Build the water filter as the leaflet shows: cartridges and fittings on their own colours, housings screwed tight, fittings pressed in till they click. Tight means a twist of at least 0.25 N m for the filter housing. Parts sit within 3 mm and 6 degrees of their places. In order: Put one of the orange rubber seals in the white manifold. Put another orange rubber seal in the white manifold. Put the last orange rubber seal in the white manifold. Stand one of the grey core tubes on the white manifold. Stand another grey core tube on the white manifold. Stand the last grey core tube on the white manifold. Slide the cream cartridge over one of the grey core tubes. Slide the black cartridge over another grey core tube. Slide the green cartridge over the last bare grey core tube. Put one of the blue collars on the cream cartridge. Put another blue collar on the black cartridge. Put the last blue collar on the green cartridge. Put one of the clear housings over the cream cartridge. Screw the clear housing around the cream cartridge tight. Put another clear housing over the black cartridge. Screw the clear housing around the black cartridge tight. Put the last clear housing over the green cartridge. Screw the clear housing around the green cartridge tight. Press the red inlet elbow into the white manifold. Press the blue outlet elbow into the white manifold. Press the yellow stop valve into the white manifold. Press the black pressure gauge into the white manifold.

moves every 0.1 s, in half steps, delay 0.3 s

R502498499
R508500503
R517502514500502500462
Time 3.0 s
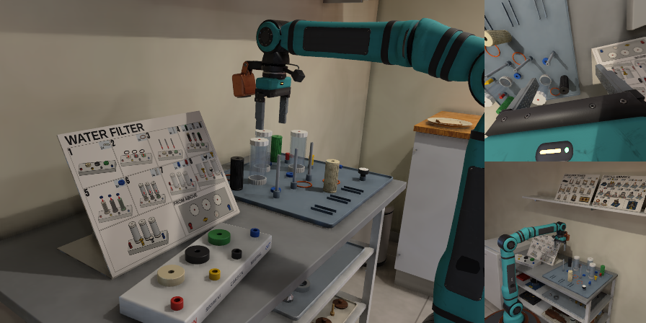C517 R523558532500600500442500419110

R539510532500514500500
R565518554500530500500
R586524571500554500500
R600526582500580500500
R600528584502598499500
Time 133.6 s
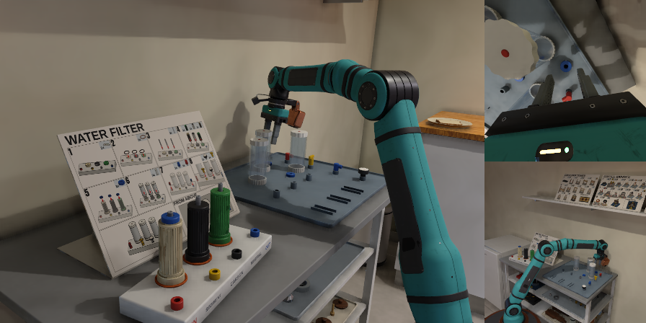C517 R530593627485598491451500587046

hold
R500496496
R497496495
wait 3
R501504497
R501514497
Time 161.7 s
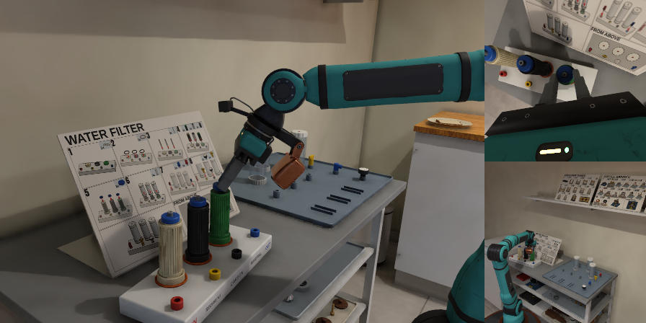C517 R492576456449586500501500600029

hold
hold
hold
R502496499
R502484499
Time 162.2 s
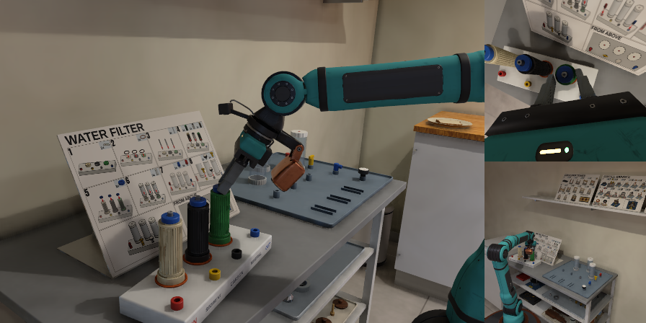C517 R492576456449586500501500600046

R503470501
R505454515
R511448537500496500530
R516454568501484497500
R521468592500470496500
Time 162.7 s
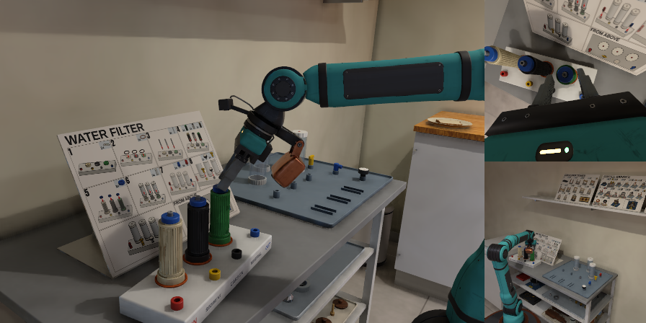C517 R492573456449586500501500600045

R525484605501452493500
R527494606502436490500
R529498606505424487500
R528502604508412485500
R530504603511402486500
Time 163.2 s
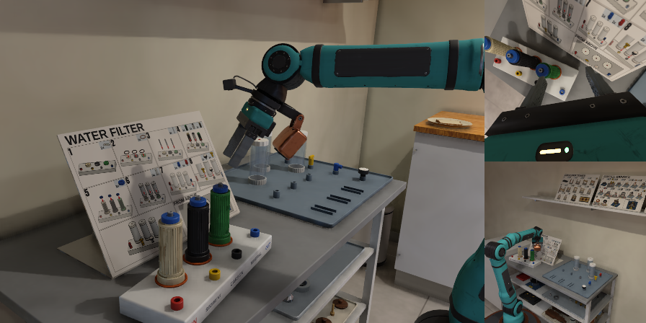C517 R496566474453588490479500598075

R531506600512398488500
R532506598514396487500
R531506596515396491500
R530506594518396492500
R528506593518396496500
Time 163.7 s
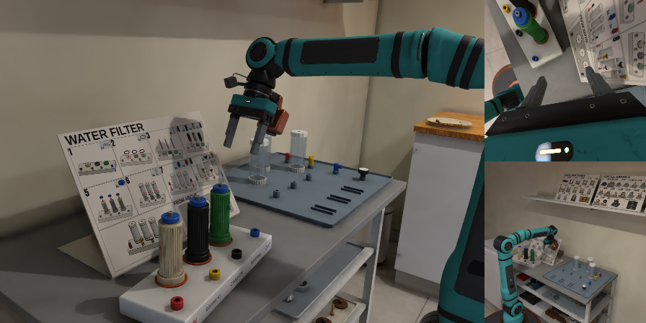C517 R502566498477593471420499559075

R526504594519396498500
R525504596519396502500
R524504599520396504500
R523506602519396507500
R522506604516396510500
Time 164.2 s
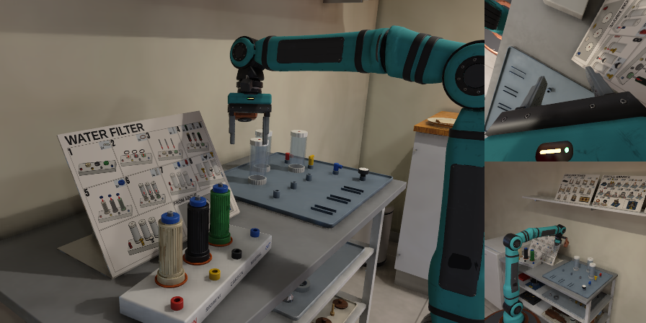C517 R508568519504597477402499482075

R522506613515396513500
R521508622511398515500
R522510633509404515500
R524514637507414515500
R525516630505436511500
